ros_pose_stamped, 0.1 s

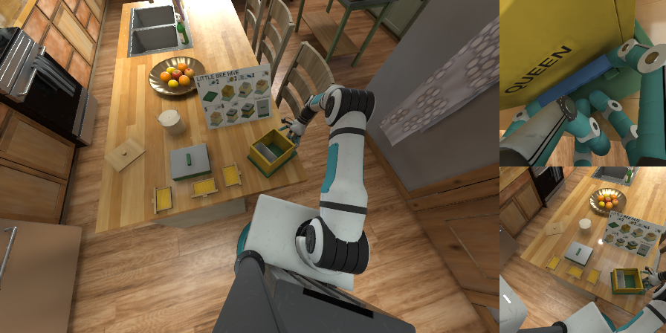R 569 157 35, -50 32 -80, 67 -44 -59, 23, tips 0 28 100, 50 -16 146, 9 13 147, -9 12 147, -52 -17 146. Base. Camera 2 205 859, 40 12 -91, 29 -96 0
pose: {position: {x: 0.5694, y: 0.1570, z: 0.0346}, orientation: {x: -0.834, y: -0.454, z: 0.152, w: 0.273}}
gripper: {position: 0.0234}
thumb: {thumb_x: 0.0000, thumb_y: 0.0280, thumb_z: 0.1004}
index: {index_x: 0.0498, index_y: -0.0164, index_z: 0.1460}
middle: {middle_x: 0.0094, middle_y: 0.0125, middle_z: 0.1466}
ring: {ring_x: -0.0091, ring_y: 0.0125, ring_z: 0.1468}
little: {little_x: -0.0515, little_y: -0.0173, little_z: 0.1464}
base: {forward: 0.0000, left: 0.0000, turn_left: 0.000}

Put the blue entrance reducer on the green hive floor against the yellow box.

pose: {position: {x: 0.5689, y: 0.1571, z: 0.0339}, orientation: {x: -0.834, y: -0.454, z: 0.153, w: 0.273}}
gripper: {position: 0.0288}
thumb: {thumb_x: 0.0000, thumb_y: 0.0279, thumb_z: 0.1004}
index: {index_x: 0.0598, index_y: -0.0194, index_z: 0.1460}
middle: {middle_x: 0.0113, middle_y: 0.0160, middle_z: 0.1484}
ring: {ring_x: -0.0120, ring_y: 0.0154, ring_z: 0.1486}
little: {little_x: -0.0585, little_y: -0.0198, little_z: 0.1464}
base: {forward: -0.0002, left: 0.0001, turn_left: 0.000}
